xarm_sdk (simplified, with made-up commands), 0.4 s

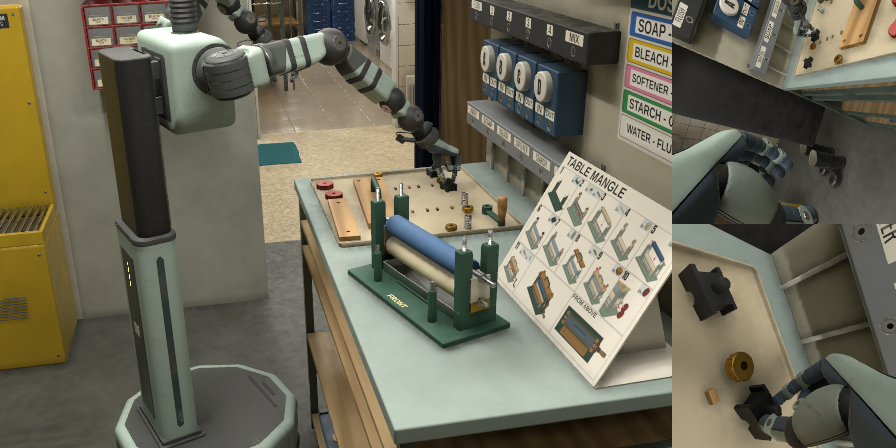R 663 -257 896, -3 -26 -97, 99 -14 0, 5, tips 12 27 105, 13 53 105, 5 37 62, -8 34 55. L 450 291 1109, 15 18 -97, -76 65 0, 40, tips 12 -13 105, 18 -66 105, 3 -66 106, -11 -66 102. Base. Camera -609 -1898 1605, 45 81 -38, 87 -50 -3
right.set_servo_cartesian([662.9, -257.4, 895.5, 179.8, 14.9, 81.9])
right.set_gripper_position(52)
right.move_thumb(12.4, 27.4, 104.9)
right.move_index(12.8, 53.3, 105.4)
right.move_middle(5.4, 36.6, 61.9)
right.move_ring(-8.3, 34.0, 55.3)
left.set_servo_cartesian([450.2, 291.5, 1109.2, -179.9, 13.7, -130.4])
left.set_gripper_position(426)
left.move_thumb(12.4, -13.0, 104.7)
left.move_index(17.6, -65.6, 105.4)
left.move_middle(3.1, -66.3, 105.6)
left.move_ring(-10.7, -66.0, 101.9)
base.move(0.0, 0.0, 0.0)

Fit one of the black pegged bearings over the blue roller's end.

right.set_servo_cartesian([662.6, -257.2, 909.8, 179.8, 14.9, 82.0])
right.set_gripper_position(0)
right.move_thumb(13.3, 37.5, 101.2)
right.move_index(13.7, 44.2, 102.6)
right.move_middle(5.4, 36.7, 57.9)
right.move_ring(-8.3, 34.0, 52.3)
left.set_servo_cartesian([450.1, 291.2, 1109.3, -179.9, 13.8, -130.4])
left.set_gripper_position(431)
left.move_thumb(11.9, -13.2, 104.7)
left.move_index(17.6, -65.9, 105.3)
left.move_middle(3.0, -66.6, 105.6)
left.move_ring(-10.7, -66.3, 101.9)
base.move(0.0, -0.1, 0.0)
